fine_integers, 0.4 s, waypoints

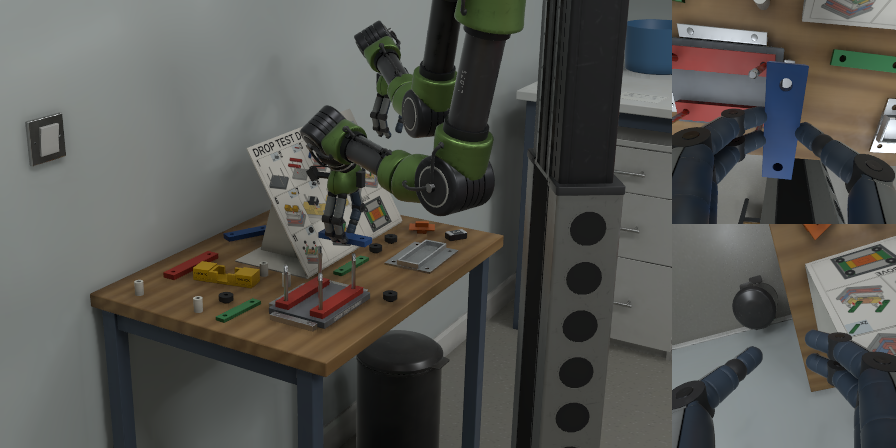R 158 -674 211, 0 0 -100, 69 72 0, 37, tips 0 -28 145, 12 27 147, -12 27 147. L 289 -165 129, 0 1 -100, -56 -83 -1, 23, tips 0 18 144, 12 -22 146, -12 -22 146. Base. Camera 363 1795 848, -3 -94 -34, -100 3 0
15767,-67378,21133,11675,29120,13,3722,0,-2766,14541,1151,2663,14695,-1152,2669,14669,28926,-16541,12918,-29881,9205,37,2344,0,1831,14429,1152,-2222,14632,-1151,-2224,14624,0,0,0

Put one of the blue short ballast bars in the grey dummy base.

15769,-67380,21135,11675,29120,11,3731,0,-2760,14538,1151,2655,14701,-1151,2658,14684,30575,-14273,12523,-29823,9046,94,887,0,-1027,12952,1152,228,13675,-1152,264,13631,2,5,5
